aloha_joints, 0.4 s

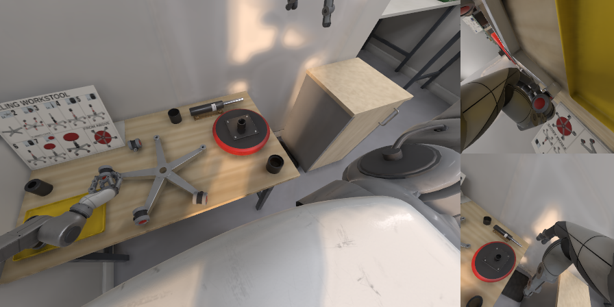R joints 43 96 -6 105 -88 88 -154, 508 -415 1249, 0 0 -100, 100 0 0, 104, tips 9 -10 133, 26 112 135, 7 113 135, -11 43 72. L joints 33 66 -79 84 -116 -29 88, 609 318 757, 99 3 -15, 2 96 27, 40, tips 14 -21 134, 27 -78 135, 7 -77 135, -11 -47 60. Torso joints 727. Base. Head -25 57. Camera 119 -29 1412, 49 -23 -84, -42 -91 0
[0.582, 1.146, -1.375, 1.467, -2.031, -0.503, 1.529, 0.39, 0.014, -0.021, 0.134, 0.027, -0.078, 0.135, 0.007, -0.077, 0.135, -0.011, -0.047, 0.060, 0.744, 1.670, -0.105, 1.825, -1.542, 1.529, -2.688, 1.00, 0.009, -0.010, 0.133, 0.026, 0.112, 0.135, 0.007, 0.113, 0.135, -0.011, 0.043, 0.072, 0.727, 0.000, 0.000, 0.000, -0.431, 0.998]

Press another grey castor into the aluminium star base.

[0.584, 1.151, -1.375, 1.471, -2.032, -0.502, 1.526, 0.24, 0.021, -0.075, 0.108, 0.022, -0.048, 0.125, 0.005, -0.049, 0.122, -0.011, -0.046, 0.060, 0.735, 1.673, -0.101, 1.828, -1.540, 1.525, -2.687, 1.00, 0.009, -0.010, 0.133, 0.026, 0.112, 0.135, 0.007, 0.113, 0.135, -0.012, 0.043, 0.072, 0.728, 0.000, 0.000, 0.000, -0.431, 0.998]
